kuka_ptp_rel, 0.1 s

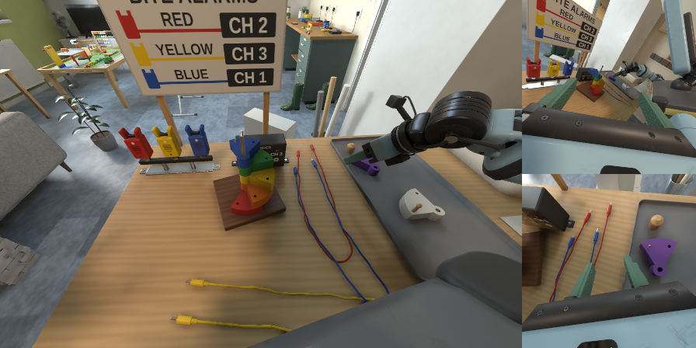R joints 134 85 -97 125 -104 60 31, 509 -376 104, 57 14 -81, 24 -97 -1, 52. L joints 30 52 59 134 -46 74 -4, 318 323 328, 46 -88 -7, -86 -46 23, 110. Torso joints 320. Base. Head -15 46. Camera 219 -21 421, 67 -18 -72, -26 -97 0

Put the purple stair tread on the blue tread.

R: PTP_REL {A1 -1.02, A2 2.24, A3 0.41, A4 -1.25, A5 -0.94, A6 -0.20, A7 0.10}
